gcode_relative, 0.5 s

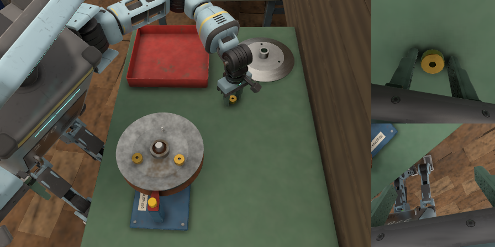R 354 -247 355, 0 0 -100, 0 -100 0, 110. L 489 431 16, 0 1 -100, -46 -89 -1, 43. Base. Camera 712 -210 882, -31 45 -84, 87 49 -6

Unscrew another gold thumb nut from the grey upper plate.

T2 G91 G1 X0.6 Y-2.0 Z28.6 A0.0 B0.0 C-5.8 S43.1
